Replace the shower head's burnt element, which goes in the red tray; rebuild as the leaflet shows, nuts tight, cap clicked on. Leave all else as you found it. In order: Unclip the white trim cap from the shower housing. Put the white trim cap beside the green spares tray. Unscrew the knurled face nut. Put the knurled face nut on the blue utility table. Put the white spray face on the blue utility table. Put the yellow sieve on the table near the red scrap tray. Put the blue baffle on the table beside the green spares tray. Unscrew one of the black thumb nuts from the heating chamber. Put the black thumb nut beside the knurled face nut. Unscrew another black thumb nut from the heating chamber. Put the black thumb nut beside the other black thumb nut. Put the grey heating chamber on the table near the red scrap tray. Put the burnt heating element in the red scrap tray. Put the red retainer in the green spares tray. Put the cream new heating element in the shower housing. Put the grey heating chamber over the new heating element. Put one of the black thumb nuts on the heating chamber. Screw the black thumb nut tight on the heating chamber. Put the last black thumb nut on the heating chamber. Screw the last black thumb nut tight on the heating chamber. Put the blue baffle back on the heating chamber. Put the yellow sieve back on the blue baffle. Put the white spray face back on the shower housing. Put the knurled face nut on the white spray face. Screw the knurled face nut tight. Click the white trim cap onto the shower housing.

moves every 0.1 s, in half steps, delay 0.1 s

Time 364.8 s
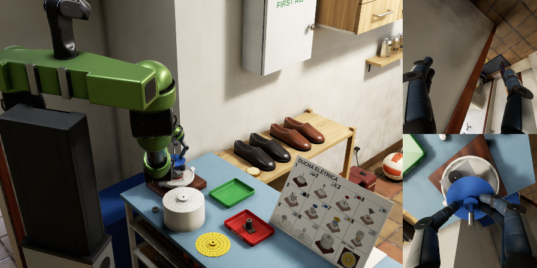C530 R469780690499600500403499475035t500473645i512525646m488526647e461735600 L289758729479588543463533413126t500575645i512426647m488426647e338727643

R501394497t500513496i500490497m500489497
R508386479500502500500t500495502i500503501m500504501
R521404447500506500500
R538444413502512499500
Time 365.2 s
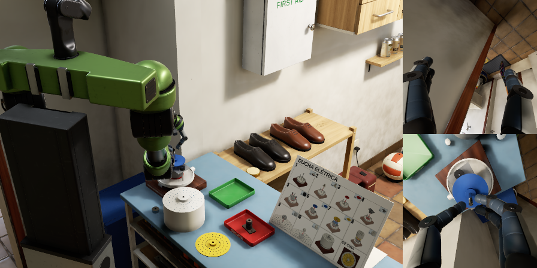C530 R469765689499600500403499475020t500482643i512519645m488518645e461734601 L289758729479588543463533413126t500575645i512426647m488426647e338727643

R548490388502516499500
R554522375503518498500
R557544368503522498500
R556550367502524499500
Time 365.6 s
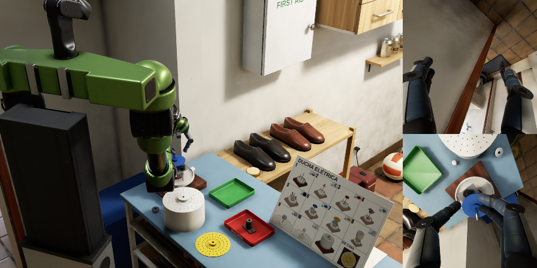C530 R476763672500600502401500483032t500475646i512524646m488524646e463740591 L289758729479588543463533413126t500575645i512426647m488426647e338727643

R555554368502526499500
R556554369500528500500
R556554369500528500500
R556554369500530500500
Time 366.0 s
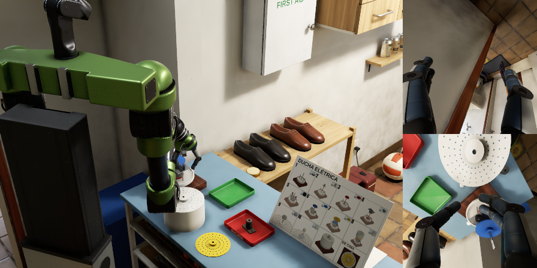C530 R485771652501600503400501497032t500475646i512524646m488524646e466748572 L289758729479588543463533413126t500575645i512426647m488426647e338727643

R555554368498532501500
R556554369498532501500
R556554369497532502500
R556554369496532500500
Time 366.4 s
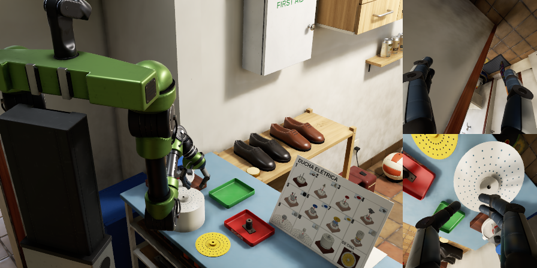C530 R493780632500600503401500514032t500475646i512524646m488524646e467751553 L289758729479588543463533413126t500575645i512426647m488426647e338727643

R554554370496532500500
R554556370496532500500
R554558370498530501500
R551564377498524501500
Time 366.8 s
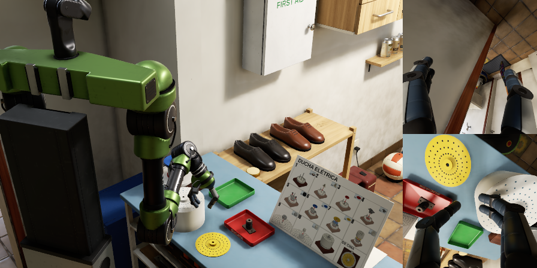C530 R502788612500600501405500531032t500475646i512524646m488524646e463751537 L289758729479588543463533413126t500575645i512426647m488426647e338727643

R545570390497520499500
R535574412499516498500
R523572441499512498500
R512558467
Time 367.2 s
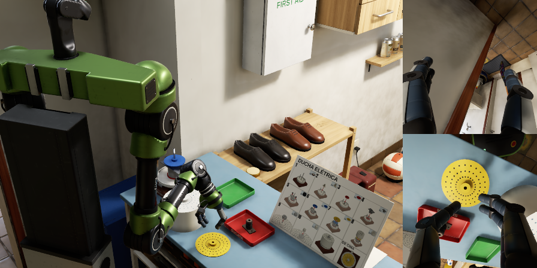C530 R508799596499600500409499541032t500475646i512524646m488524646e456748526 L289758729479588543463533413126t500575645i512426647m488426647e338727643

hold
R503516493
hold
hold
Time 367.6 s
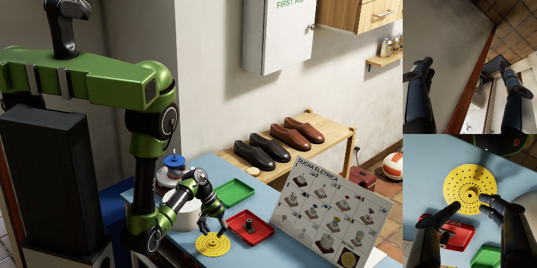C530 R509805593500600500410500543032t500475646i512524646m488524646e454747524 L289758729479588543463533413126t500575645i512426647m488426647e338727643

hold
R503520498
R504542500
R504552500
R503550498
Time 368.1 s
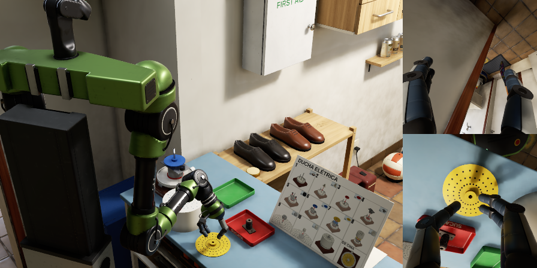C530 R509807593500600500410500543032t500475646i512524646m488524646e454748524 L289758729479588543463533413126t500575645i512426647m488426647e338727643

R502538496
R501528497
R501520497
R501514497
